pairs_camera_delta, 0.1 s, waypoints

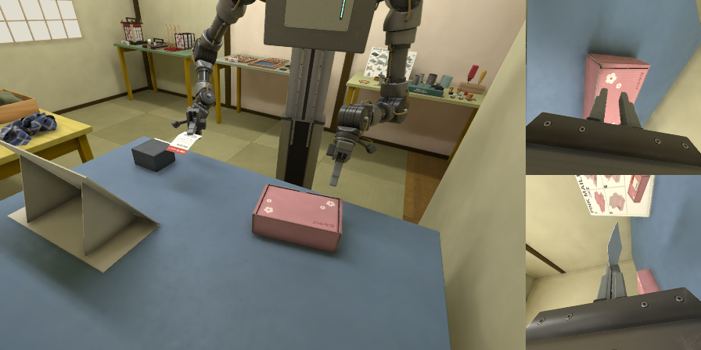R -263 -149 956, 8 55 -83, -6 84 55, 0. L 218 22 812, -28 96 0, -20 -6 -98, 22. Base. Camera 586, 6 -83 -55

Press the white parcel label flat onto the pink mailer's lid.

R: position x=+77 y=+44 z=-41 rotation rx=+0.5 ry=-1.5 rz=-1.0 grip=-1 | L: position x=+5 y=+12 z=-26 rotation rx=+1.6 ry=+4.5 rz=-1.2 grip=-12 | base forward=-1 left=+0 turn_left=+0.0
